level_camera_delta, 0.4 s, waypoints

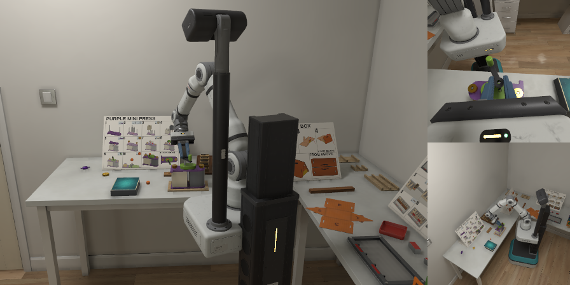R -131 547 1527, 17 65 -75, -98 0 -22, 20. Base. Camera 711, 0 30 95, 100 -1 0

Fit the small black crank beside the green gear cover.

R498506507501500499481 B500500500
